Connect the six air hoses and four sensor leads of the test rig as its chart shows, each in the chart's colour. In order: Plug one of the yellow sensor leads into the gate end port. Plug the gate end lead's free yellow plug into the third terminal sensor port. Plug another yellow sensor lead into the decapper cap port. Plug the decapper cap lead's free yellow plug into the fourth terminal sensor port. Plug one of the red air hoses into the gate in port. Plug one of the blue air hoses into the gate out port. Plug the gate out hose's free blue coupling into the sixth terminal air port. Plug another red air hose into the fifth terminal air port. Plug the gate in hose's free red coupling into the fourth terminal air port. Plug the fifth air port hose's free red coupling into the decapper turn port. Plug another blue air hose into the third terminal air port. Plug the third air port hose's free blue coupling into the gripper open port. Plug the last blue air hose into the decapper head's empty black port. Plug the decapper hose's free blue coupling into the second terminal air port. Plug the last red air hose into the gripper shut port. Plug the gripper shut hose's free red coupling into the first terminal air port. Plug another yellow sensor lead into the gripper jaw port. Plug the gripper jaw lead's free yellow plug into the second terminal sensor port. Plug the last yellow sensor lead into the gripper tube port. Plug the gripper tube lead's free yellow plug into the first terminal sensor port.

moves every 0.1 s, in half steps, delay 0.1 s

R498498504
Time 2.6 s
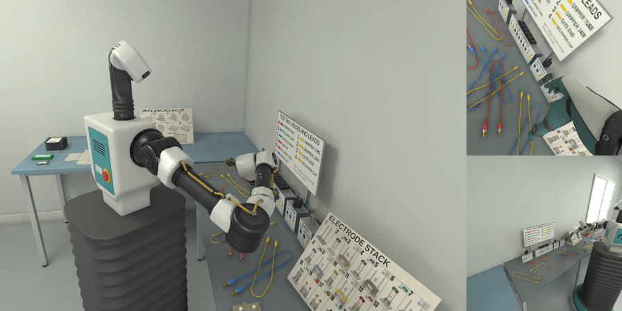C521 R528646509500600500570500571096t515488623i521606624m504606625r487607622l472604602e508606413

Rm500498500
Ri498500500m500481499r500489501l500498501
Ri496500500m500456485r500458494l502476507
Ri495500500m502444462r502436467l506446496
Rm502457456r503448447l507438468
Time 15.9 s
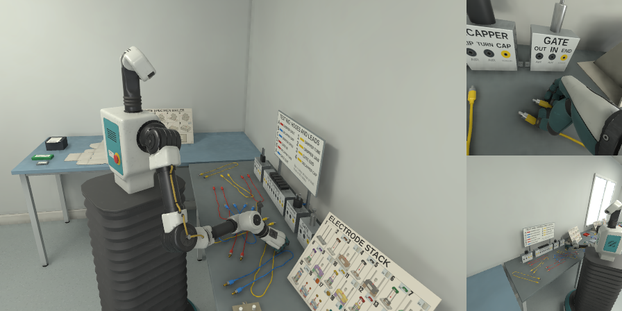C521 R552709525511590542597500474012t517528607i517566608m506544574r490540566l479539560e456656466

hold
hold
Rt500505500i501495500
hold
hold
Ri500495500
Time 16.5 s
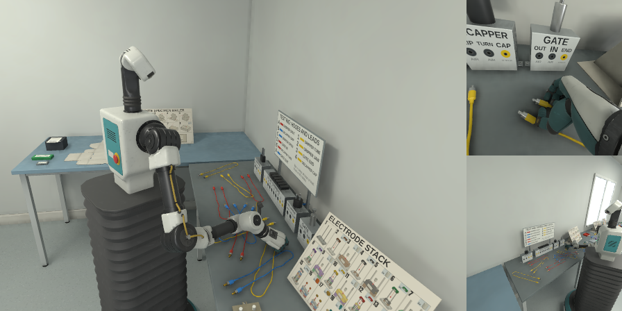C521 R552709525511590542597500475007t518530607i518562608m506544574r490540566l479539560e456656466

Ri500495500
Rt499503499i500495500
Rt499504500i501495500
Rt499504500i501495500
Rt499500500i500499500
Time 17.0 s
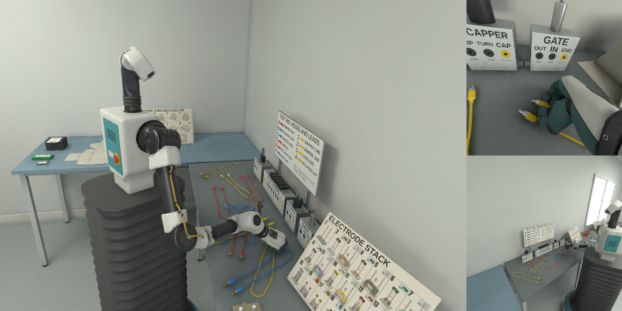C521 R552709525511590542597500474002t518533607i519556608m506544574r490540566l479539560e456656466

Rt500509496i501491495m500500498r500500498l500500499
Rt501518490i503484489m500500497r500500497l500500497
Rt503524485i505479484m500500497l501500497
Ri505480485m500500497r500500497
Rm500500497r500500497l501501497
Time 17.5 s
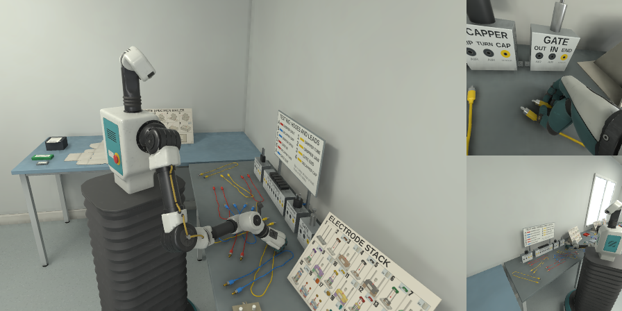C521 R552709525511590542597500474000t518535606i519555607m506544571r490540563l479539557e456656466

Rm500500497
Rm500500497r500500497
Ri505479485m500500497r500500497l500500498
hold
Rm500500497r500501497l500500498
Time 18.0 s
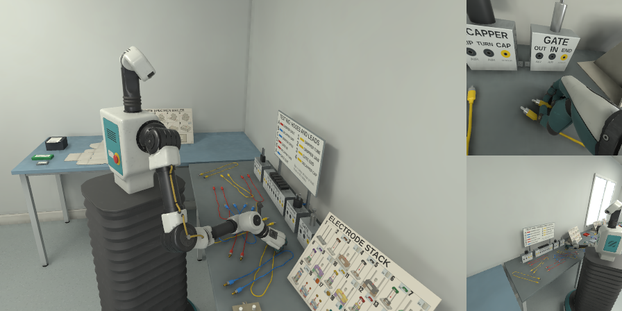C521 R552709525512590542597499474000t518535606i519555608m506544565r490540558l479540553e456656466

hold
hold
R498496500t503522486m500501498r499501499l500501499
R498490500
R500482502
R500472502t502519488i504481487r500501499l500501499
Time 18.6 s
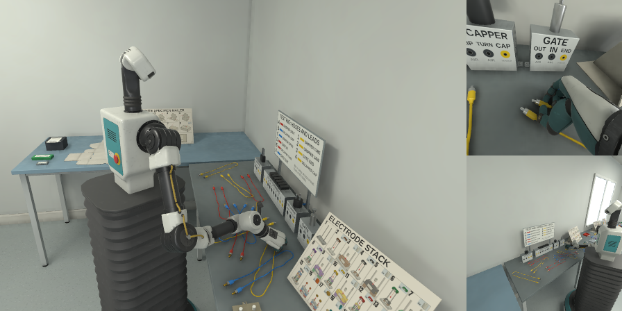C521 R552708525511590542597500474000t518535606i519555608m506545563r490541557l478541552e456655465

R498460502t501515492i503485491m500501498r500501498
R498450500t501511494i503489493l500501499
R500440498m500500499r500502499
R502438494m500500501r500501500
R504446490
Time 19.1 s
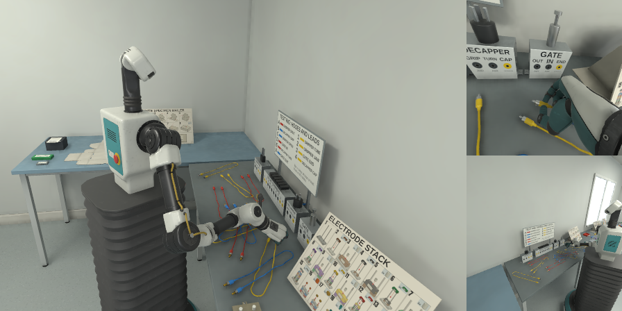C521 R552696524512590542597500474000t518535606i519555608m506545561r490543555l478542550e460649458

R504460488
R504476490
R502486494
hold
hold
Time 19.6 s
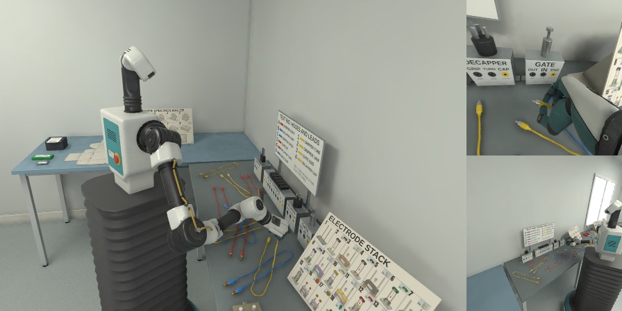C521 R553691522511590542597500474000t518535606i519555608m506546562r490543555l478542550e465642452

hold
R504496494
R509492486498506502500
R513490476500522506500
R515492473502540512500
R517496469505556518500
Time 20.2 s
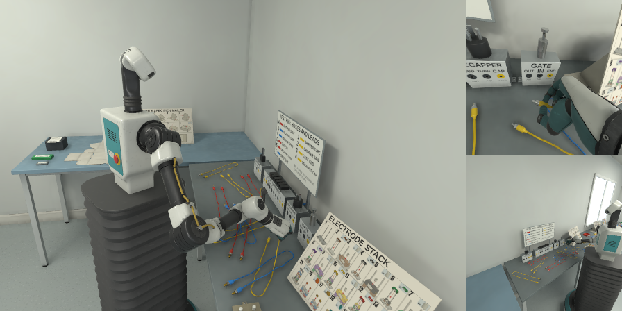C521 R555690518513590541594502466000t518535606i519555608m506546562r490543555l478542550e467640451

R519500469507564520500t501513494i502488493
R521506471509570520500t502515492i503486491
R525512477513574520500
R532516489515574517500
R534516499515570515500
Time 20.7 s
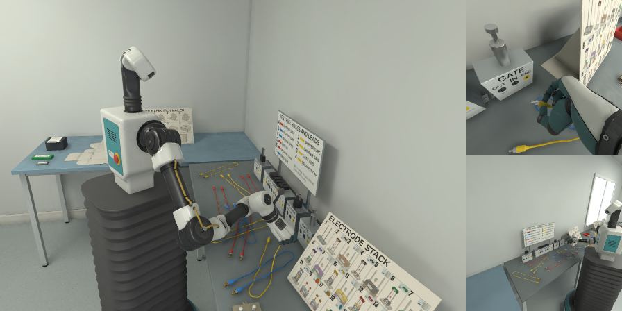C521 R561692511522589539555522419000t517535607i519555608m506546562r490543555l478542550e472648464

R532514505514564511500
R528512507514556509500i503486492
R524510505512544506500t502512494i502489494
R522508505508532504500
R518506503504518502500
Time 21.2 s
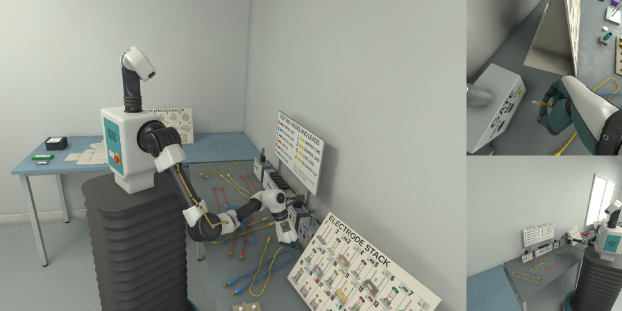C521 R568695512531587538517534408000t517535607i519555609m506546562r490543555l478542550e478653480

R514504505
R510502504
hold
R500498500
hold
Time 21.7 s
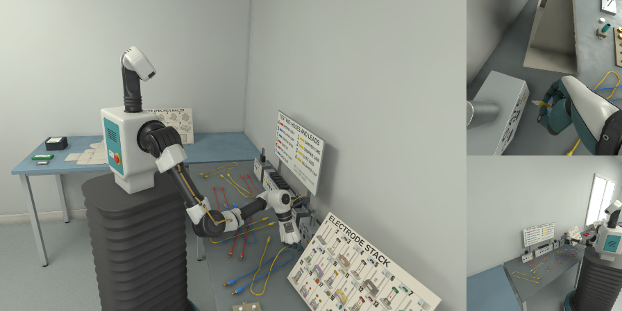C521 R571697512533587537512535407000t517535607i519555609m506546562r490543555l478542550e480653483

hold
hold
hold
R498496500
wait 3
R504494500500502500500
R510492502502504500500
R516492503
